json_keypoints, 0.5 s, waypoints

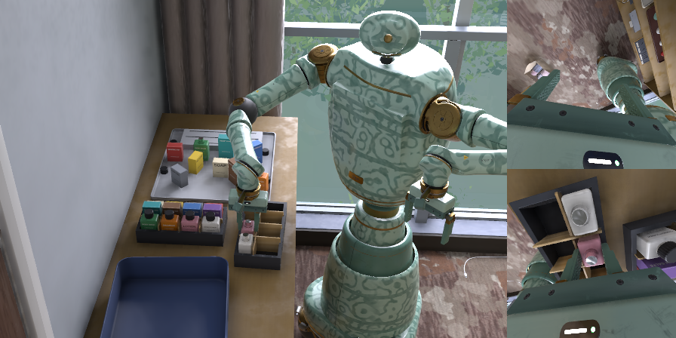R 527 -86 76, 0 -1 -100, 68 -73 1, 37. L 284 358 217, 0 0 -100, 0 -100 0, 110. Base. Camera 1517 1092 1352, -53 -62 -57, -76 65 0
{"right": {"points": [526.9, -85.0, 196.1, 507.6, -64.9, 75.9, 546.6, -106.8, 76.3]}, "left": {"points": [284.4, 357.6, 336.8, 284.3, 292.6, 216.8, 284.2, 422.6, 216.8]}, "base": [0.0, 0.0, 0.000]}

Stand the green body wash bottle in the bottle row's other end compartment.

{"right": {"points": [526.6, -85.0, 206.2, 502.2, -59.5, 86.0, 551.4, -112.3, 86.4]}, "left": {"points": [284.3, 357.6, 336.8, 284.3, 292.6, 216.8, 284.2, 422.6, 216.8]}, "base": [0.0, -0.1, 0.000]}
